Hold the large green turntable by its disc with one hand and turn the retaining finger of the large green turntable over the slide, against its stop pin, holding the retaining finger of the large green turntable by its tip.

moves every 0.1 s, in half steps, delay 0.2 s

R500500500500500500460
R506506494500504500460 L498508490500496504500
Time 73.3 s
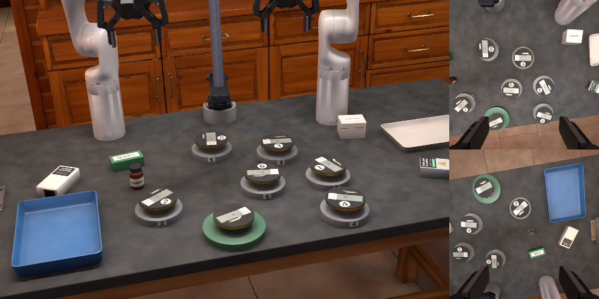C528 R452607569500600500400500492085e400529628 L534610592500600500600500508086e577525658

R516518484502508498460 L494520476500488510500
R524530476502512496460 L495534462502480514500
R532536468502518496468 L491544454504476520500
R539540465502520496500 L489550448504474522500
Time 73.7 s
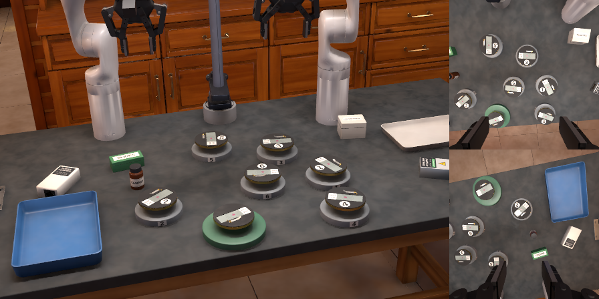C528 R454609566501600501400501496045e401530625 L534613588495600500599505514086e577526656

R539542465502520496500 L489550446504472522500
R539540465502520496500 L489548448506472524500
R539542465504520496500 L491548448508472524500
R537544465504522496500 L489548450508474522500
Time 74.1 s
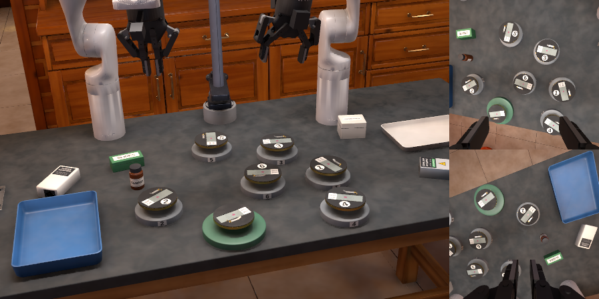C528 R463618559504600503401504511016e403534614 L531624577480598501592519534086e578527647

R537542465502522494500 L487550450508474522500
R538542467502522494500 L489548450510474524500
R536544467504520496500 L489548452512474524500
R536544467504520496500 L489548454512474522500
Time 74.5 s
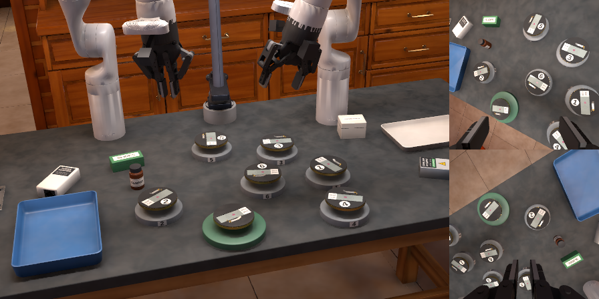C528 R471628551508600505404506528016e407539602 L528634566463593502579530553086e581530635

R536544467504522496500 L487548456514474522500
R536544469504522496500 L489548456514476524500
R536546469504522496500 L489548456514476522500
R534546468504522496500 L487548456516476522500
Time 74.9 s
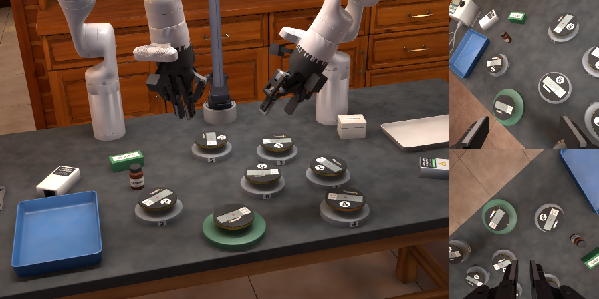C528 R479638544511599507410507543016e412546592 L526645556448585503562535570086e586536621

R534546470504522496500 L485548458518478522500
R534546470504522496500 L489548460518480522500
R534548472506522496500 L487548462520480524500
R530548472506522498500 L487548462520480522500
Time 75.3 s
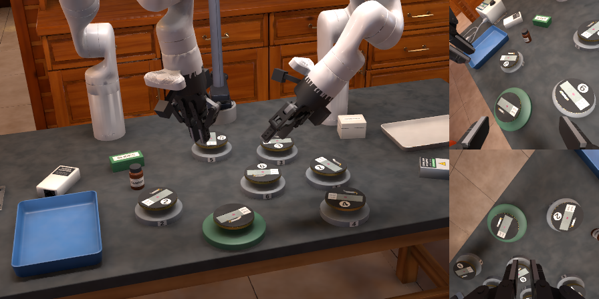C528 R487648537515598509419507558016e418553584 L523656546434575503543534584086e593547606

R530546472506522498500 L487550464520480522500
R532548474506522496500 L484548466522482522500e527574442
R530550474506522496500 L486552466524482522500e525580444
R530552476506522496500 L484552468522484522500
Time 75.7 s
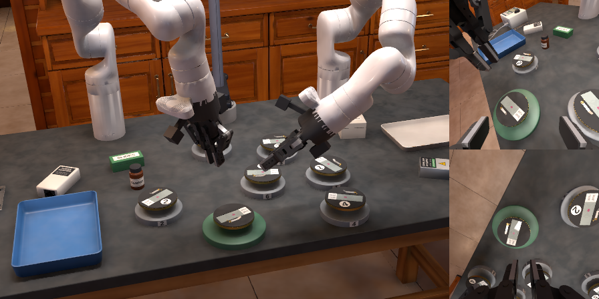C528 R494658531518598512430504572016e424561576 L520666538422563504525525594086e600561592

R532554478506520498500 L484556470524484522500
R526552480506518498500 L484552472522486520500
R522546484504516498500 L486548478520490516500
R516534488502512498500 L488538482516492512500
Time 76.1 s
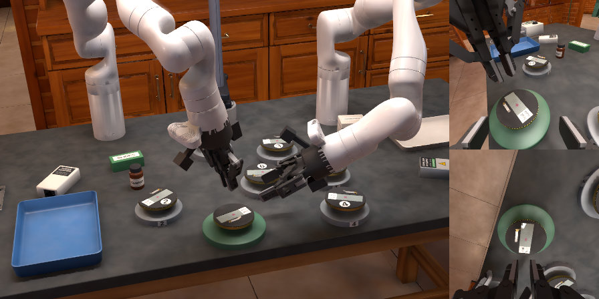C528 R501670526522597514443501582016e429571570 L516678531413548504510510599086e606580580

R512524494502506498500 L488532488510494510500
R504512494 L490520494504496506500
R502504498 L498508498
hold
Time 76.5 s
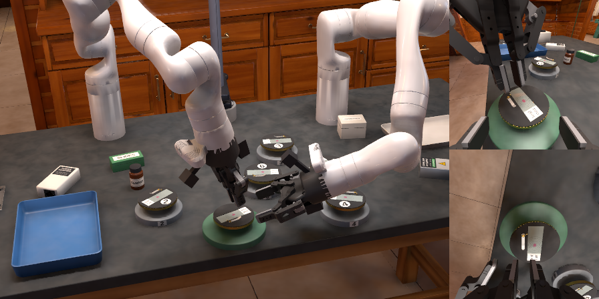C528 R504677524524596514449500586016e432577567 L514686528408540504505500600086e607595574

hold
L498502500
R502508500500502500500 L492512500500502500500
R504518502 L484524502
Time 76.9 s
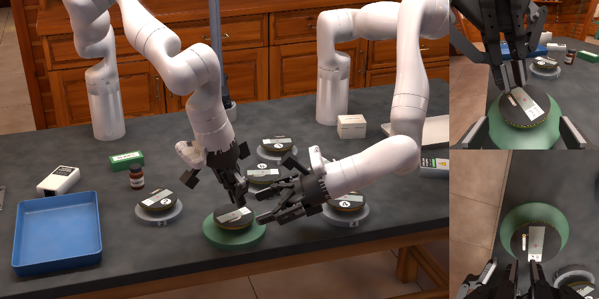C528 R504678524524596514449500586016e432577566 L514687528408540504504500600086e608596573

R506524506 L478528504
R506520506 L478522500500502500500
R506514504 L482516500
R504514502500502500500 L484512502
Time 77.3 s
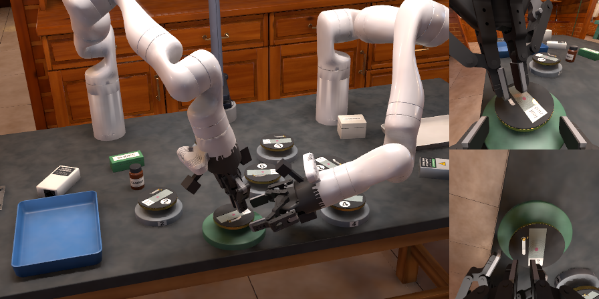C528 R505681525524596514450500586016e432579566 L510691528408540505505500600086e606600572

R502508502 L488506500
R500504500 L492504502
hold
R500500500 L500500500
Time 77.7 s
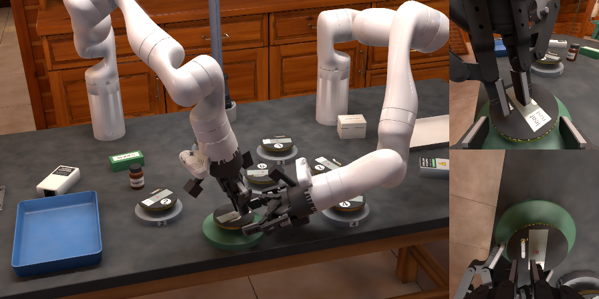C528 R505684525524596514450500587016e433579565 L507693528408540506506500600086e604603570

hold
hold
R502506500 L500500500500500500493
R504514502
R504516504500498500500
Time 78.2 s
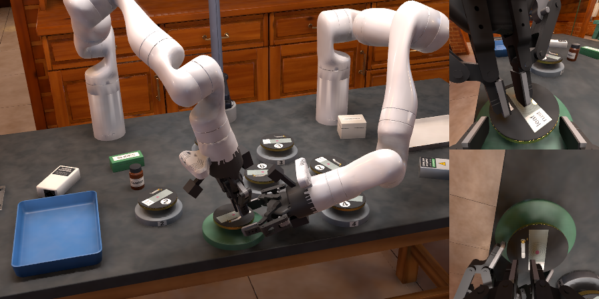C528 R506684525524596514450500587016e433579565 L507693528408540506506500600086e604603570

R504510502
hold
L498500500500500500495
hold
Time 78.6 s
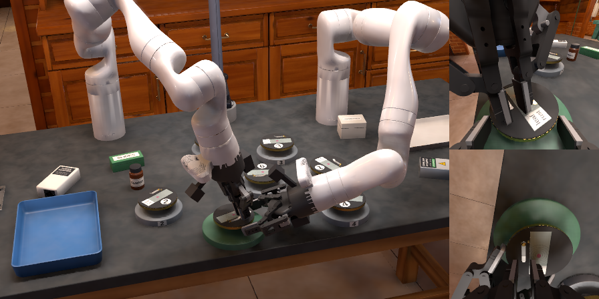C528 R506686525524596514450500586016e434581565 L507693528408540506506500600081e604603570

hold
R500498500500500500484
hold
hold
R500500498
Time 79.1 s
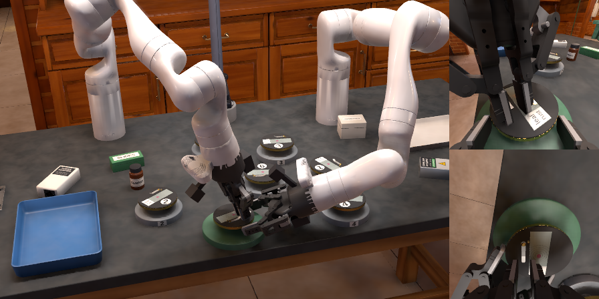C528 R506686526524596514450500586016e434581565 L507693528408540506506500600081e604603570

hold
hold
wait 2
R498500502500488500500
R496500504500476500500
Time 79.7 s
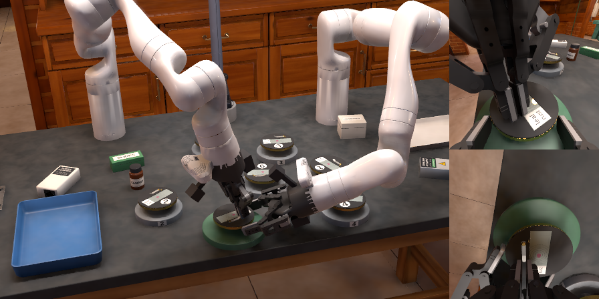C528 R506686526524596514450500586005e434581565 L507693528408540506506500600081e604603570

R494500506500468500500
R494500508500464500500
R492500506500462500500
R492500506500460502500
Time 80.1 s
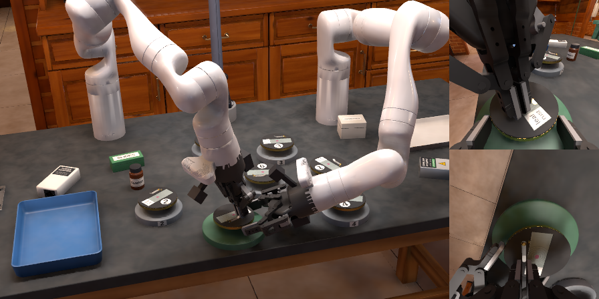C528 R506686527522596517437500578005e434583564 L507693528408540506506500600081e604603570

R492500506500462502500
R492500506500462500500
R490500504500462500500
R490500504500462500500
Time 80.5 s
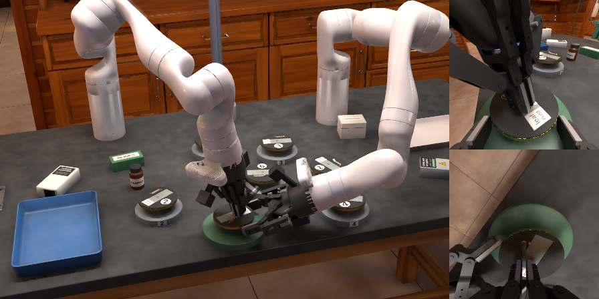C528 R504686528515596523417500556005e437588562 L507693528408540506506500600081e604603570

R490500504500462502500
R490500502500462502500
R490500502500462500500
R490500500500462500500
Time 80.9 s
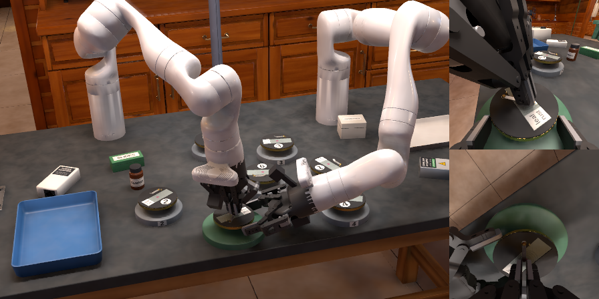C528 R502686529508596526404500529005e440591561 L507693528408540506506500600081e604603570

R490500500500462502500
R490500500498462502500
R490500498498462500500
R490500498500462500500
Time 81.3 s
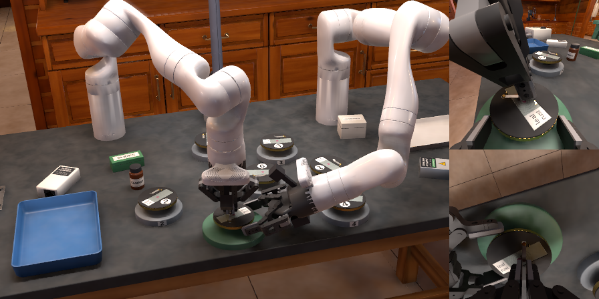C528 R500686529500596528400500500005e444595561 L507693528408540506506500600081e604603570

R490500496500462502500
R492500496500462502500
R492500496498464502500
R492500496498468500500
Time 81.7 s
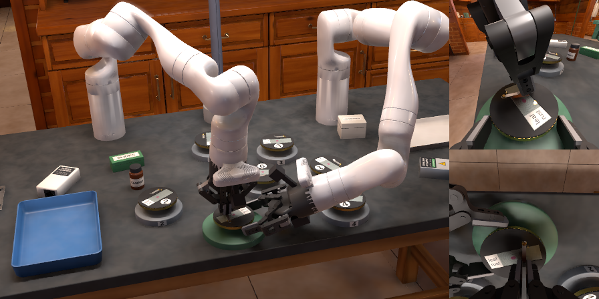C528 R497686529493596527404501471005e448597562 L507693528408540506506500600081e604603570

R494500496500474500500
R496500496500480500500
hold
L496502500500500500505
